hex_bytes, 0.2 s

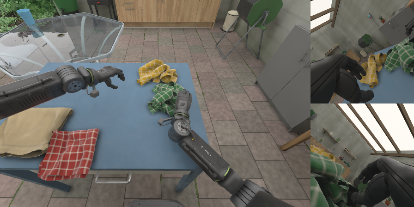R 121 485 440, 18 62 76, 14 -78 60, 28, tips 13 19 104, 18 60 105, 3 59 105, -11 60 102, -23 62 91. L -160 402 457, 28 90 33, -58 43 -69, 32, tips 13 -17 104, 18 -61 105, 3 -61 106, -11 -62 102, -23 -64 92. Base. Head 0 50. Camera 1344, 0 77 64, 100 0 0

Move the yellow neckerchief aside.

7F780B8A17BE8667A5A61800800800800800800800800800800800800800800800800800800800800800996800800800800800800800800800800800800800800800800800800800800
